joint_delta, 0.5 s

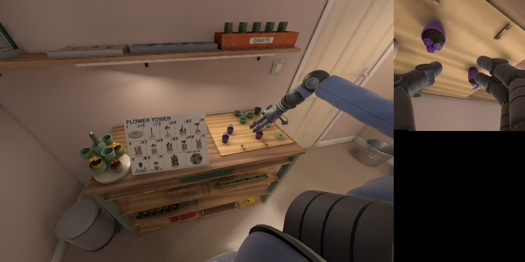R joints 130 101 -119 112 -76 3 0, 587 -676 125, 40 20 -89, -25 96 11, 54, tips 0 -39 176, 15 37 178, -15 38 178. Torso joints 601. Base. Head -25 39. Camera 130 -46 648, 70 -32 -63, -42 -91 -1

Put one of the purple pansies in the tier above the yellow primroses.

R450510527454529508446499t500500500i500500500m500500500 B500500500 E501500
